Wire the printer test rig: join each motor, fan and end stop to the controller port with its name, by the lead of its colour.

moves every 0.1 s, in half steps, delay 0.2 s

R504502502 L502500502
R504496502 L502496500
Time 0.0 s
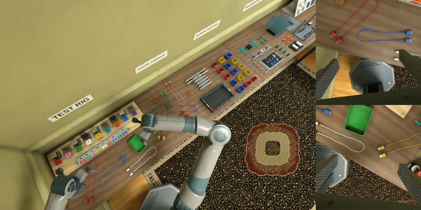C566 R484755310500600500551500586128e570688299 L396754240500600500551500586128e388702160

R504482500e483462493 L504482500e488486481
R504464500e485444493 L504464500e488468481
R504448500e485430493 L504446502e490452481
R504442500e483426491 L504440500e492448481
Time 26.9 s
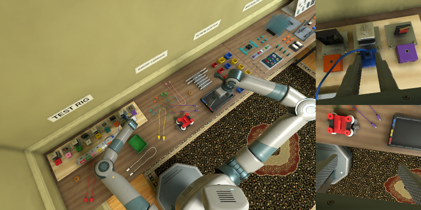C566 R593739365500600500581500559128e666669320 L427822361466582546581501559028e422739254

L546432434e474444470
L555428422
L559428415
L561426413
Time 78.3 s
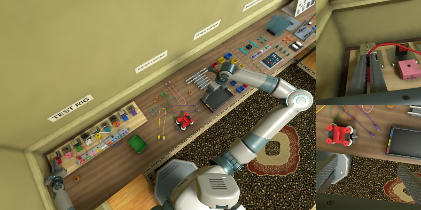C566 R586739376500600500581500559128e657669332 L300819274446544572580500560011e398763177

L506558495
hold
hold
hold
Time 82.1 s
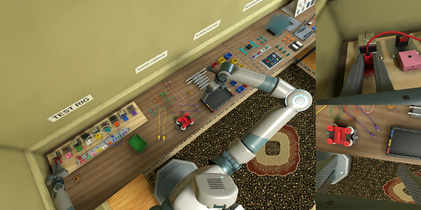C566 R585739375500600500581500559128e658669331 L300825273448548571581500559016e398762177

hold
L500498498
L500496498
hold
L500494498
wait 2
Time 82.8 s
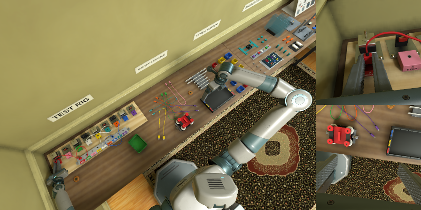C566 R585739375500600500581500559128e658669331 L300825273449549571581500559016e398762177

hold
L500500498
L500506498
hold
L500504498500500500512
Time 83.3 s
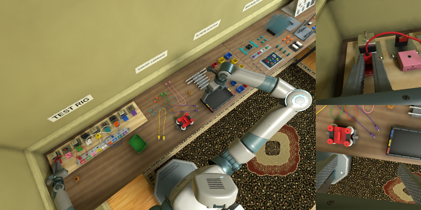C566 R585738375500600500581500559128e658669331 L300825273449549571581500559016e398762177

hold
hold
hold
L502502498
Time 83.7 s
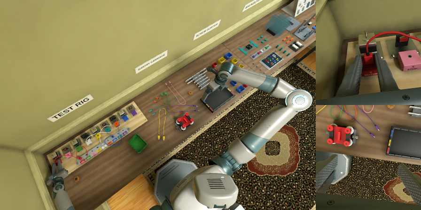C566 R585739375500600500581500559128e658669331 L300825272449549571581500559028e398762177

L504498494
L509492489
L516476479
L522460472
L523440470
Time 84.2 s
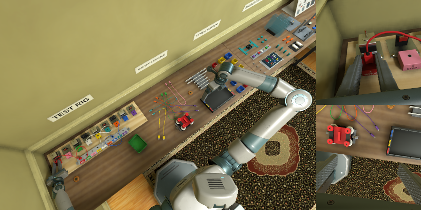C566 R584739376500600500581500559128e658669331 L301825271449549571581500559028e398760174

L522424474
L518408477
L516398479
L516396481
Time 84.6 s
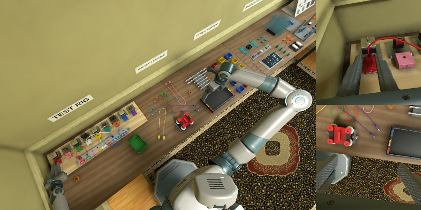C566 R585739375500600500581500559128e658669331 L304813267448549571581500559028e397747165

L513400483500500500500
L511420487
L509444491
L506470497
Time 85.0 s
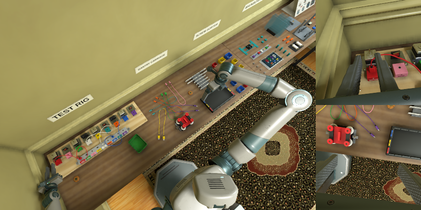C566 R585739375500600500581500559128e658669331 L306797264448549571581500559028e398738159

hold
hold
hold
hold
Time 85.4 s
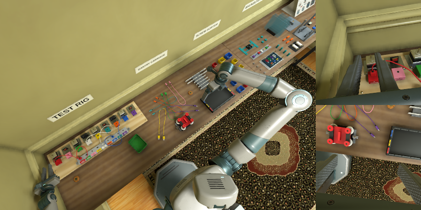C566 R585739375500600500581500559128e658669332 L307790263448549570581500559028e399735156

hold
hold
L502498500
hold
L504498502
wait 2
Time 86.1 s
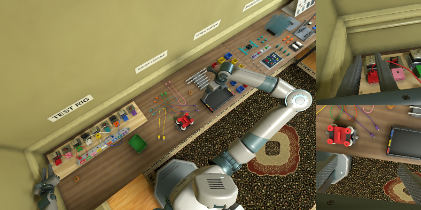C566 R585739375500600500581500559128e658669331 L307790263448549571581500559028e399735156

hold
B500499500
B500492500
L502500498 B500480500
B500465500
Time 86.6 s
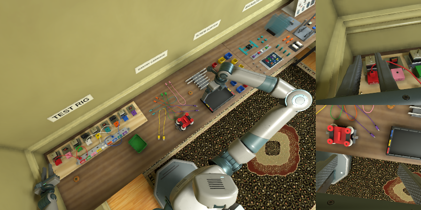C566 R585738375500600500581500559128e659669332 L307790263449549571581500559028e400735157

B500453500
B500445500
B500441500
B500441501
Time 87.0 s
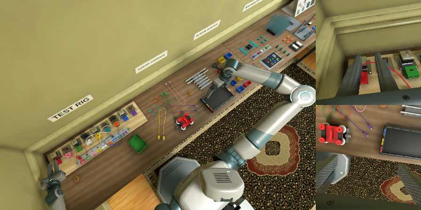C566 R598739385500600500581500559128e674670343 L321790273449549571581500559028e416735168

B500445501
B500453500
B500463500
B500476500
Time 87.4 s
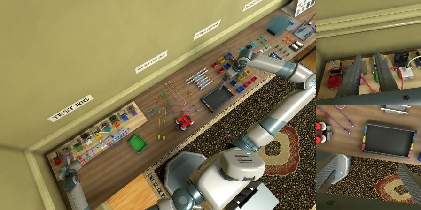C566 R619739401500600500581500559128e693669358 L341789287448549570581500559028e435735182

hold
hold
hold
hold
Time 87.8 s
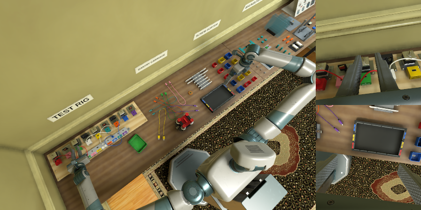C566 R626739406500600499581501559128e698669361 L349789293448549570581501559028e440735186

hold
hold
hold
hold
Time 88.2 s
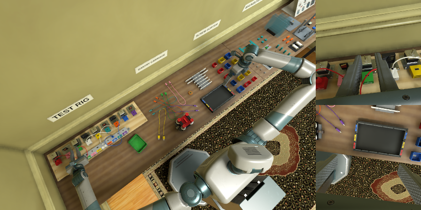C566 R625739405500600500581500559128e698669361 L348790292448549571581500559028e440735186

hold
hold
hold
hold
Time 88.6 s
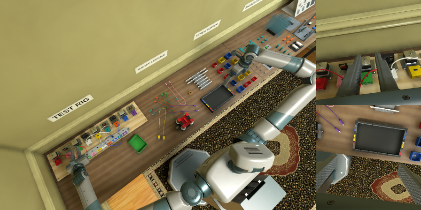C566 R625739405500600500581500559128e698669361 L348790292448549570581500559028e440735186

L522502504494500500500
L543506510486502499500
L573510516476504496500
L595512520470504496503
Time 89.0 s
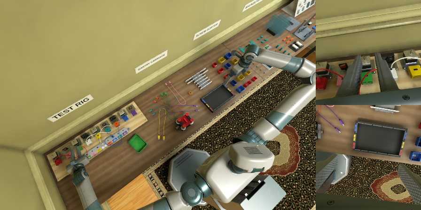C566 R625739405500600500581500559128e698669361 L350790293449550570581501559028e440734185

L616516526462504495500
L632518529456504494500
L644520532452506492500
L650522532451508490500
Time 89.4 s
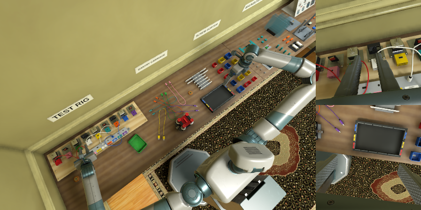C566 R625739405500600500581500559128e698669361 L367793297452564560582510556031e440733184

L654522535451510488500e472488570
L654524533451510488500e469482590
L656522533451512486500e469486606
L656522533451512484500e470488624
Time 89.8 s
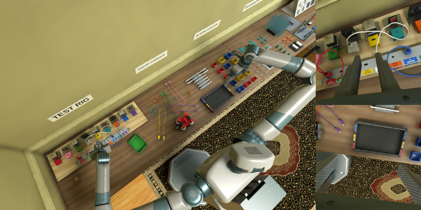C566 R625739405500600500581500559128e698669361 L393796303458581540585520548031e436731195

L656520533449512482500e473488638
L656520533451512482500e479486653
Re498494500 L658520533451514482500e489486662
Re494496500 L658522533451514480500e500488667
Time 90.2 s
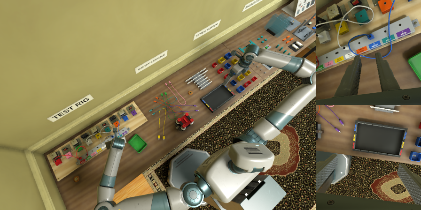C566 R625739405500600500581500559128e698669361 L420799309467593517590525535031e432729217

L656522533451514480500
L654522533454512478500
L654524533454512478500
L652526533456512476500
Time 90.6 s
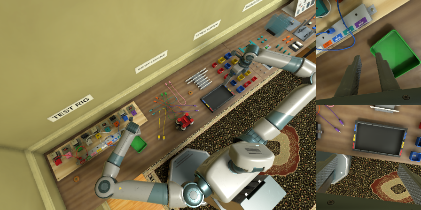C566 R625739405500600500581500559128e698669361 L444803314477597494595524522031e432728239

L652528533456512476500e559512663
Re496498502 L650528530458512476500e569502658
L642530530460510477500e576508645
L630536527464508477500e580510629
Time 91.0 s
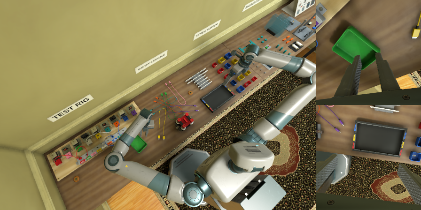C566 R625739405500600500581500559128e698669361 L475808322490593465599513508031e442731275

L601550520473506482500e568526598
L563562511483504489500e547534560
L532562503493502493500e528542530
L512552499e515528515
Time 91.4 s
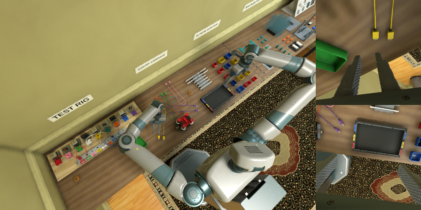C566 R625739406500600500581500559128e698669361 L496815327499584446600502501031e455735295

L502534498e506518504
hold
hold
L500502498
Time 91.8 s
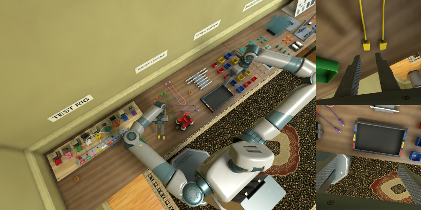C566 R625739405500600500581500559128e698669361 L499823327500583444600500500031e457739296

hold
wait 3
L496502496
hold
hold
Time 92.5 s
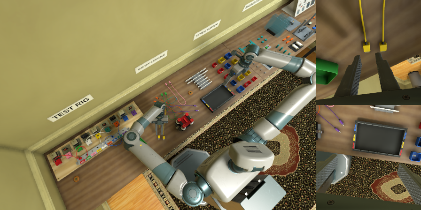C566 R625739405500600500581500559128e698669361 L499823327500583444600500500031e456740296

hold
L500504496
L500512494500502500500
L499522492
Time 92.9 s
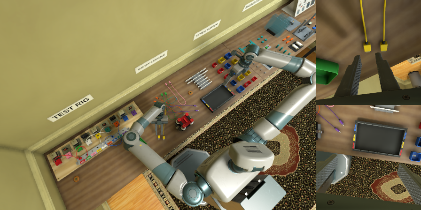C566 R625739405500600500581500559128e698669361 L498823327500583444600500500031e456740296

L499536488500504500500
L499544484500506498500
L499544484
L499536488
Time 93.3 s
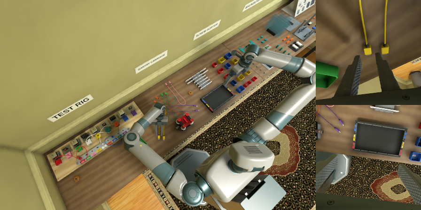C566 R625739405500600500581500559128e698669361 L498827326499583444600500499031e456742296

L499526492
L498518496
hold
hold
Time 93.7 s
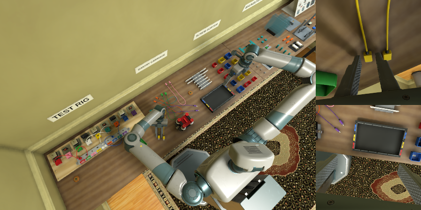C566 R625739405500600500581500559128e698669361 L498834324499583444600499497031e457747295

L500502496
L500502496500502500469
hold
hold
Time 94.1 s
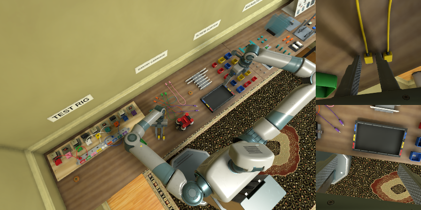C566 R625739405500600500581500559128e698669361 L498834324499583444600499497026e457747295

hold
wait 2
L500490498
L500474498502498502500
L498448496502496504500e492458499
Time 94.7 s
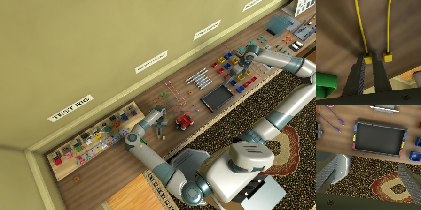C566 R625739405500600500581500559128e698669361 L498834324498583444600499496016e457747295

L495424494503490508500
L485398485508480521500
L478380476515466531500
L470368469521454542500
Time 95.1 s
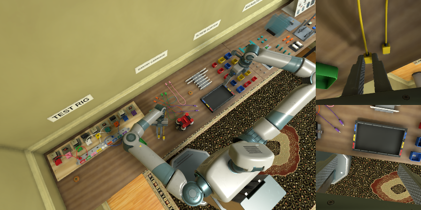C566 R625739405500600500581500559128e698669361 L498826323497583445600502498016e455741294

L465362463524446548500e468376445
L463358461528442550500e477366440
L463356461530440549500e483368434
L467356465535444543500e488372425
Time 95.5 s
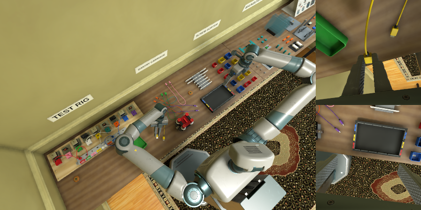C566 R625739405500600500581500559128e698668361 L492800318488589456592527530016e448716283

L471354467537452535500
L478352472538468527500
L486350477539484519500
L493348483539498515500
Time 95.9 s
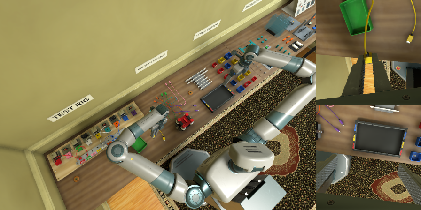C566 R625739405500600500581500559128e698669361 L487777313478592468570537561016e446699272

L495348486541504511500
L497348486541508511500e514422403
L497348486539508511500e516428403
L499348486539510513500
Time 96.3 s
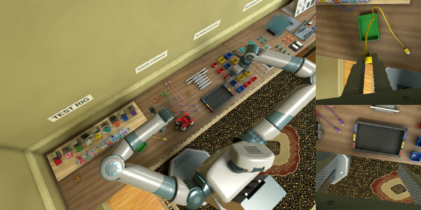C566 R625739405500600500581500559128e698669361 L485746310469595494563525573016e447679251

L499346488539510513500
L499348488541508513500
L497348488541508513500e528454408
L493352483541508513500e532456402
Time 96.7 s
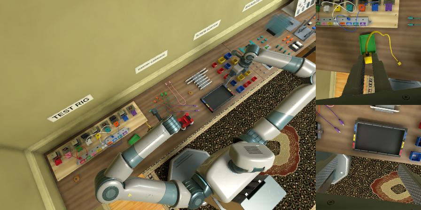C566 R625739405500600500581500559128e698669361 L485718308462590520566512574016e450669235

L488360479539508513500e526470408
L472386470535506509500e505502414
L451420458530506506500
L426458444522504502500
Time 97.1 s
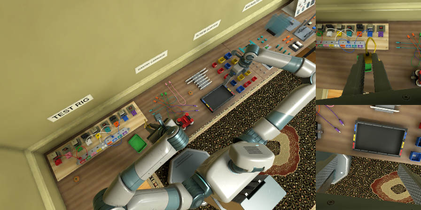C566 R625739405500600500581500559128e698668361 L484691305457580543570499572016e454664218

L409482432518502501500
L400496426516502499500
L400500424516502499500
L400500424516502499500e484602406
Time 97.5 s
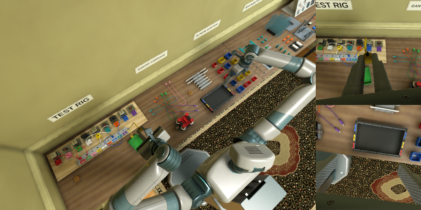C566 R625739405500600500581500559128e698669361 L471683296458572555572490569016e448678201

L402502426514500497500e491598413
L402512426515500493500e496602421
L402526426513502485500
L400562428513502467500
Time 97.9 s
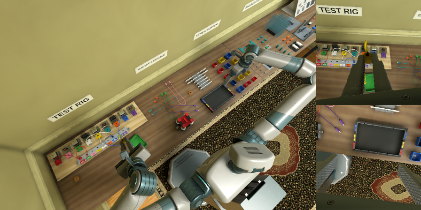C566 R625739405500600500581500559128e698669361 L455683284459568561573483567016e446692188

L399600430510504449500
L401636436505504438500
L404654444499506442500
L412652471489508469500
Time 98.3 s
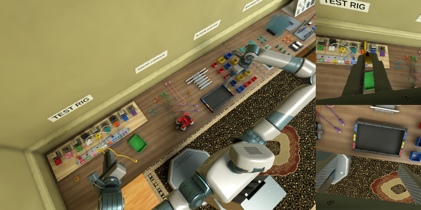C566 R625739405500600500581500559128e698669361 L434696270477570568567461563016e448719171

L418638499480510502500
L415610531469512532500
L407582555464514547500
L396558574466510549500
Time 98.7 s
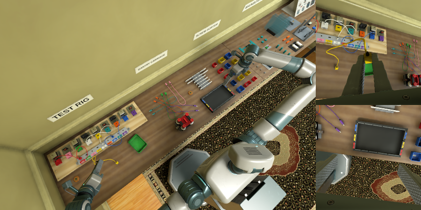C566 R625738405500600500581500559128e698669361 L417722265493577563564455562016e450727167

L389546585472502542500e459442581
L388544593484488527500
L392548595497478516500
L406562589505474510500
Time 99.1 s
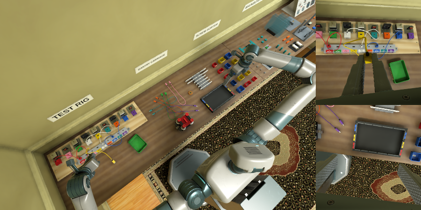C566 R625739405500600500581500559128e698668361 L398734278475584548574485565016e443718179

L421578578511478509500
L445600558515490513500
L465620537517502517500
L480636522516510521500
